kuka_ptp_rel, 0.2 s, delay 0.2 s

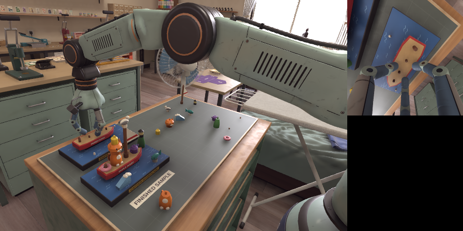R joints -7 65 39 -1 71 6, 688 82 77, 0 0 -100, 100 2 0, 35, tips 0 -25 145, 22 13 145, -22 13 145. Torso joints 313. Base. Camera 136 399 433, 52 -73 -44, -80 -60 6

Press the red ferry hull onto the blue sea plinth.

PTP_REL {A1 0.04, A2 0.09, A3 -0.11, A4 0.00, A5 0.01, A6 -0.04}
GRIP(36.8)
SET_thumb({thumb_x 0.0, thumb_y -4.1, thumb_z 2.0})
SET_index({index_x 5.1, index_y 3.9, index_z 2.6})
SET_middle({middle_x -5.1, middle_y 3.9, middle_z 2.6})
